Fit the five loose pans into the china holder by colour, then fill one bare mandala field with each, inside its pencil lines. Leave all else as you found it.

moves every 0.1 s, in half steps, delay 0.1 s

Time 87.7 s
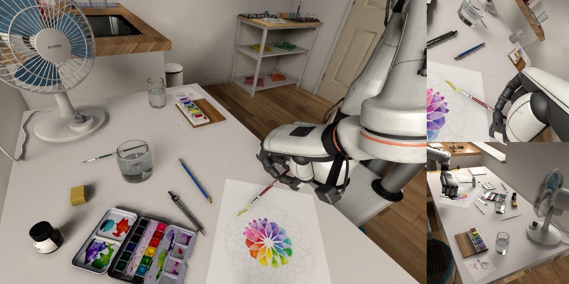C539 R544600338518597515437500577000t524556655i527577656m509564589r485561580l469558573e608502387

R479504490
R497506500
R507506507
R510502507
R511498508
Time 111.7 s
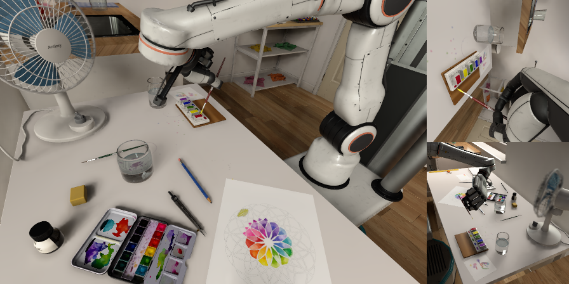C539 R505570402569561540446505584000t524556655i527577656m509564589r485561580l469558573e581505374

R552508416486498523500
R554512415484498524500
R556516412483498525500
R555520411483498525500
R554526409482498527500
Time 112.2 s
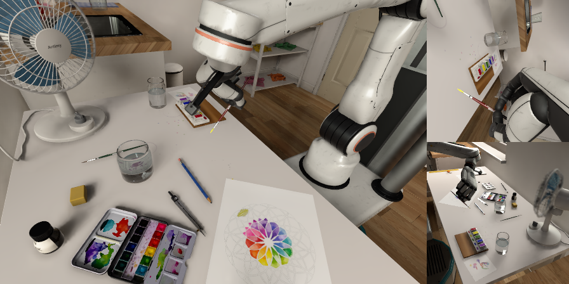C539 R519575378551579534442502582000t524556655i527577656m509564589r485561580l469558573e600502378

R554530409480498525500
R551532409482498524500
R549536408482498524500
R545538409482498521500
R541540414483498517500
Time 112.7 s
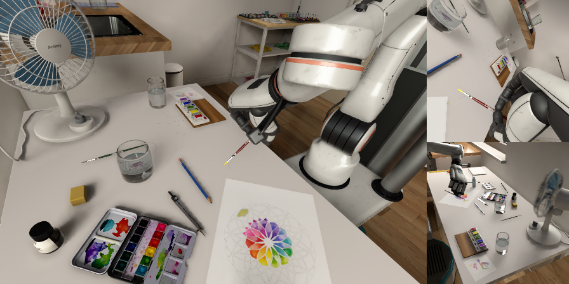C539 R531584352529593523439499579000t524556655i527577656m509564589r485561580l469558573e609502385

R534538426486498514500
R527536439489500511500
R518532453490500507500
R513530467493500504500
R507526482
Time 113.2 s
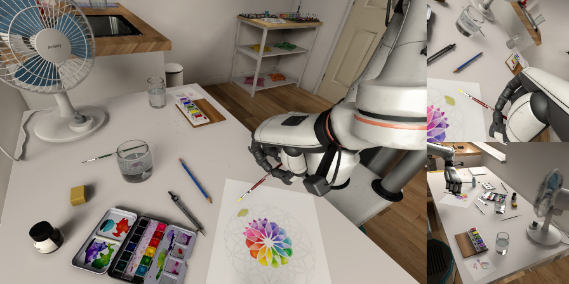C539 R538595335517597515438498578000t524556655i527577656m509564589r485561580l469558573e606502384

R504520490496500501500
R501512496
hold
hold
hold
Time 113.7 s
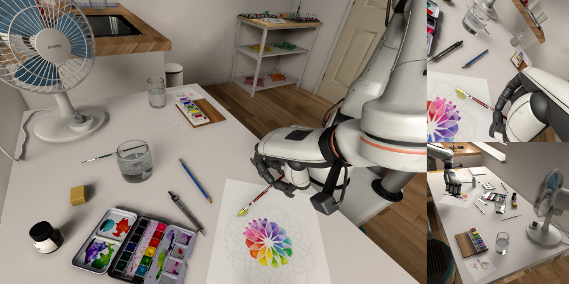C539 R539599332516598514438499578000t524556655i527577656m509564589r485561580l469558573e606502383

hold
hold
R499500501
hold
hold
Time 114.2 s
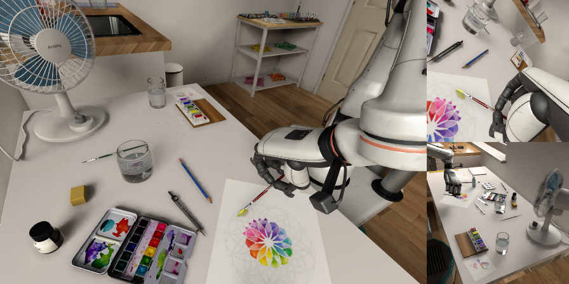C539 R539599332516598513438499578000t524556655i527577656m509564589r485561580l469558573e606502383

hold
R503508506
R507516510
R506516508
R506512506
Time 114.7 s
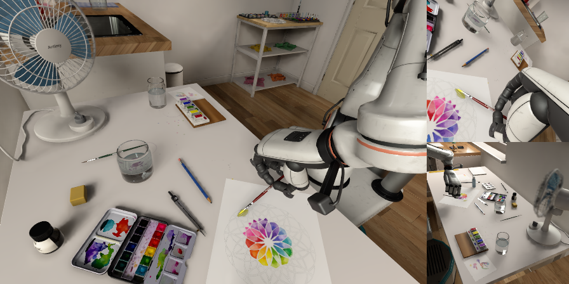C539 R540601334516598513438499578000t524556655i527577656m509564589r485561580l469558573e606502383

R511506508
R516500513
R518498513
R520500514
R520500514
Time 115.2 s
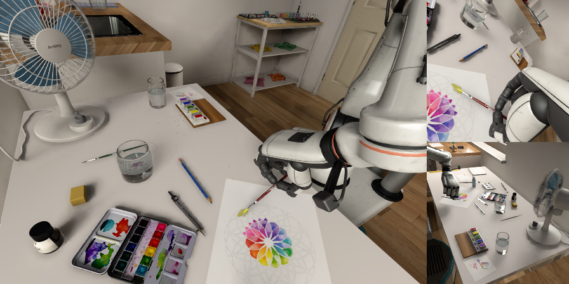C539 R543602336516598513438499578000t524556655i527577656m509564589r485561580l469558573e608502387

R518498513
R513494510
R504490504
hold
hold
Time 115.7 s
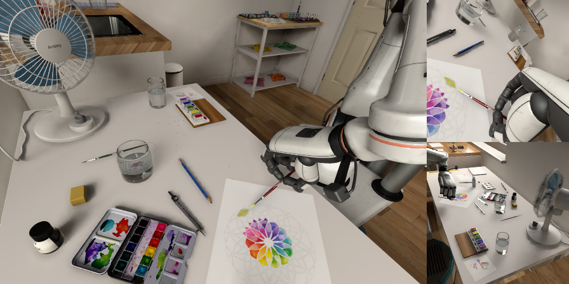C539 R547601338515598513438499578000t524556655i527577656m509564589r485561580l469558573e610502391

hold
R492498494
R484500487
R489504492
R499508501
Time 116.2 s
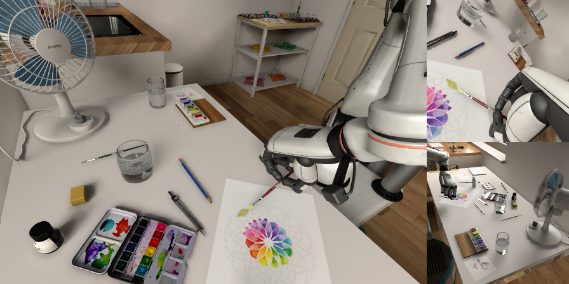C539 R545601336516598513438499578000t524556655i527577656m509564589r485561580l469558573e608502388

R507504507
R510500507
R508494506
R503492503
R501494501
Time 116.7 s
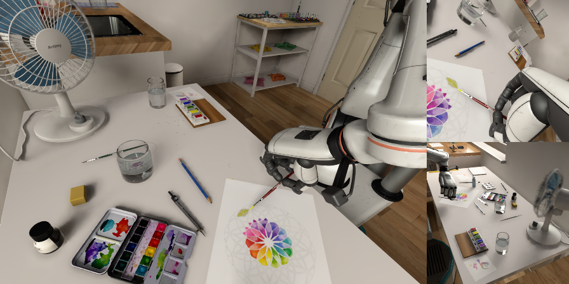C539 R546601338516598513438499578000t524556655i527577656m509564589r485561580l469558573e609502390

hold
R499498501
hold
R496500499
R482500484
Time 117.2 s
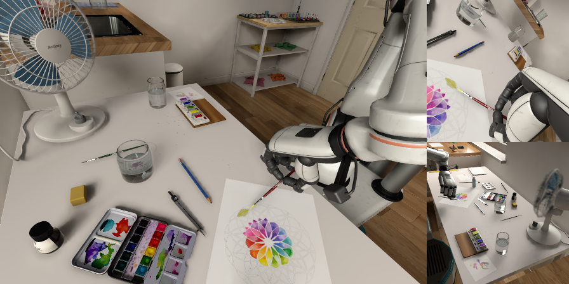C539 R546601338516598513438499578000t524556655i527577656m509564589r485561580l469558573e609502390

R467500470
R477504477
R496508496
R508506506
R513502510
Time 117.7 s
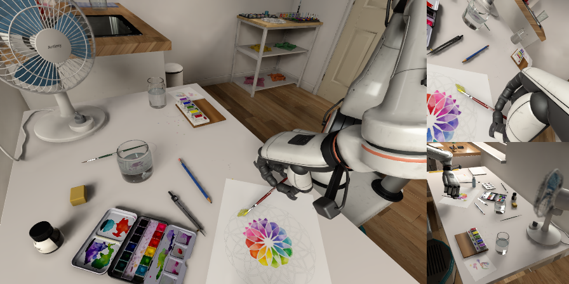C539 R542602334516598514438499578000t524556655i527577656m509564589r485561580l469558573e606502384

R514498511
R513498510
R508494506
R504490504
hold
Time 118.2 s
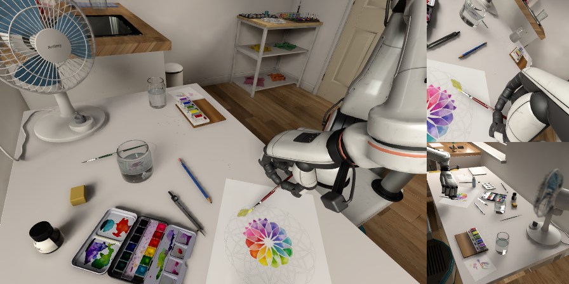C539 R545601335515598513438499578000t524556655i527577656m509564589r485561580l469558573e608502388

hold
hold
R489500492
R480500483
R486504489
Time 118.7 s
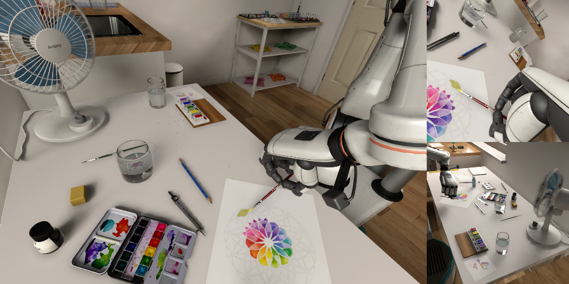C539 R544601334516598513438499578000t524556655i527577656m509564589r485561580l469558573e607502385

R499508501
R508506508
R513500510
R510494507
R507492504
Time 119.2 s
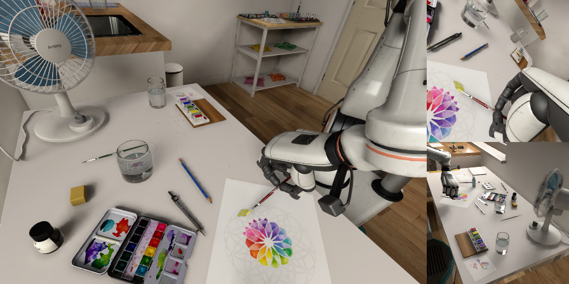C539 R545602335516598513438499578000t524556655i527577656m509564589r485561580l469558573e607502386

R501492501
hold
hold
hold
R494500494
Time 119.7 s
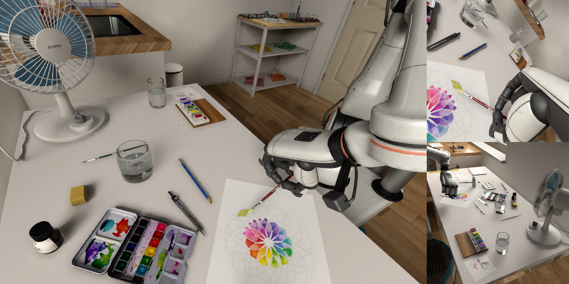C539 R545601335516598513438499578000t524556655i527577656m509564589r485561580l469558573e608502387

R489502489
R493506493
R500508500
R506504506
R506500506
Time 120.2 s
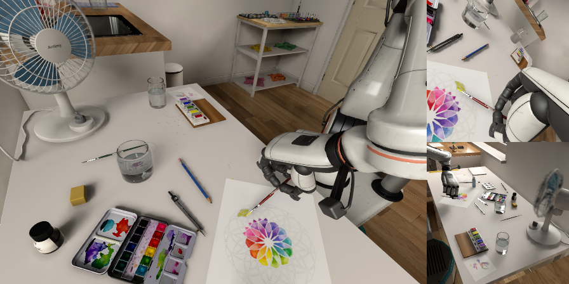C539 R544602333516598514438499578000t524556655i527577656m509564589r485561580l469558573e607502385

R504494504
R503492503
R501492501
hold
R500500503
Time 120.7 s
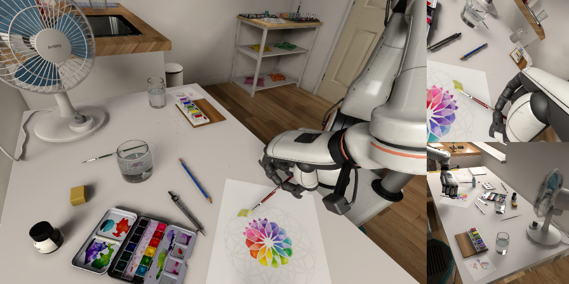C539 R545601334516598513438499578000t524556655i527577656m509564589r485561580l469558573e607502386

hold
R499498501
R496490501
R493480504500498497500
R486470509501498496500
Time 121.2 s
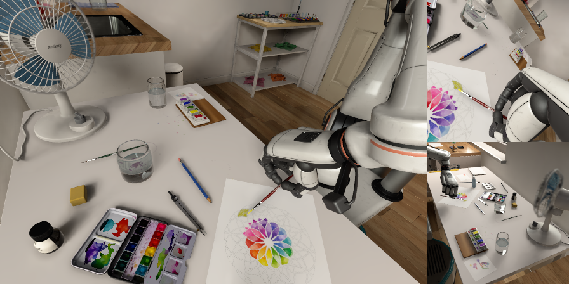C539 R544600334516598513437500578000t524556655i527577656m509564589r485561580l469558573e608502387

R476464513504498496500
R466462517506496494500
R455458523507494493500
R441452531510492490500
R431448535513490487500
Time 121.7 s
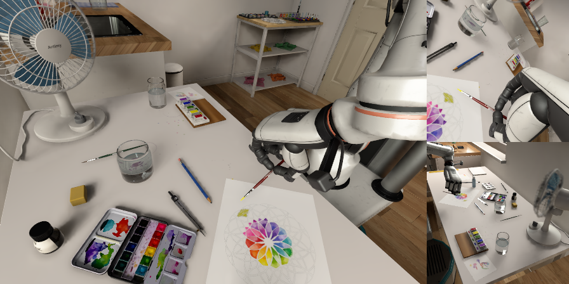C539 R536589339521596518434500575000t524556655i527577656m509564589r485561580l469558573e607502384

R421448537514488486500
R415450537517488486500
R412452537518486484500
R411454535518486484500
R408456535520486486500
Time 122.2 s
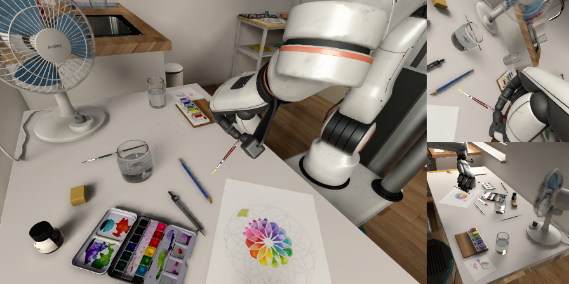C539 R514574350533588534426501568000t524556655i527577656m509564589r485561580l469558573e596502374

R408460533521486487500
R410464531520484489500
R411468530520486489500
R414472527518486490500
R419478524516488490500
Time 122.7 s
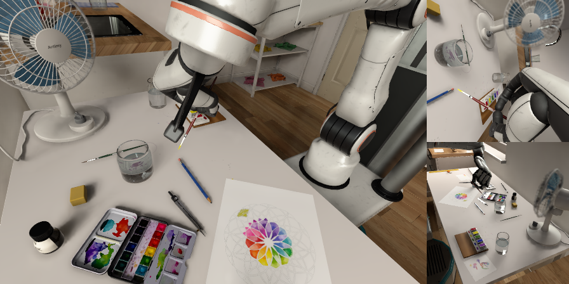C539 R489563360539575553419501558000t524556655i527577656m509564589r485561580l469558573e578507364

R428484521514490494500
R436492518511492497500
R448498513508492497500
R455502509507494499500
R465506504506496500500
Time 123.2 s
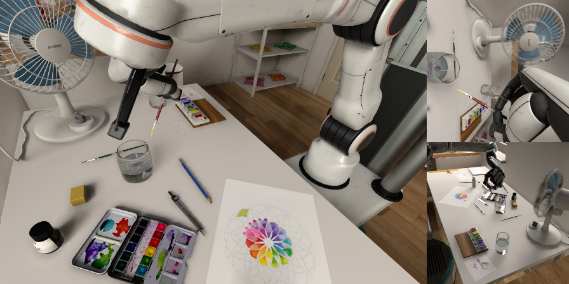C539 R471560365540566563415501552000t524556655i527577656m509564589r485561580l469558573e565514359

R475512500503496500500
R482524493503496500500
R483536486
R482550479
R482558476
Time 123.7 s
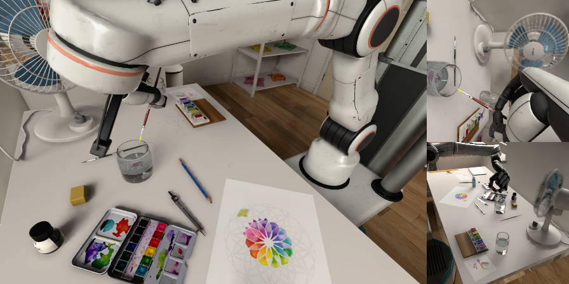C539 R464567364539564566414500550000t524556655i527577656m509564589r485561580l469558573e559518356

R480564475
R482560476
R486548480
R493530484
R511512483
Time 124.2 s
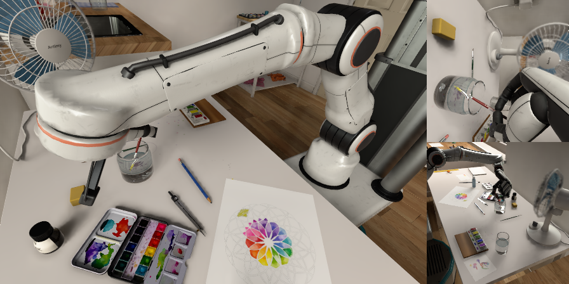C539 R459582357539564567414500550000t524556655i527577656m509564589r485561580l469558573e553524351

R521502482
R490496510
R462498535
R490502513
R532498476
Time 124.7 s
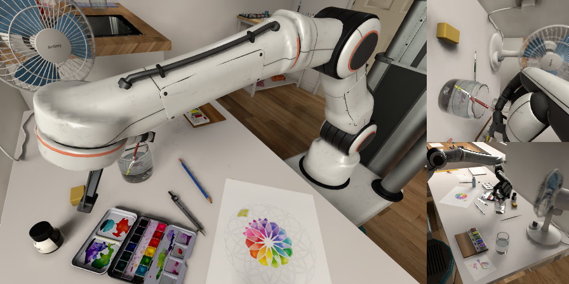C539 R456583358539564566414501550000t524556655i527577656m509564589r485561580l469558573e552525351

R510494493
R470496527
R492502511
R532500476
R511496491
